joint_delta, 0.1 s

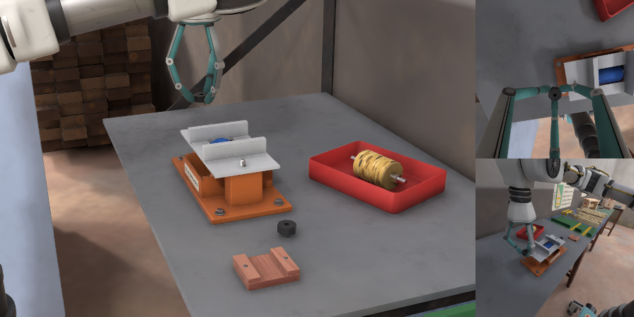R joints 107 1 -87 104 100 -91 -133, 458 193 926, 0 0 -100, -56 -83 -1, 22, tips 0 -16 198, 14 8 199, -17 10 199. Torso joints 252. Camera 270 -1012 1297, 19 90 -38, 98 -21 -2

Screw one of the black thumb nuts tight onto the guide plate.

R481565510561490483274485t500514495i479490492m520488492
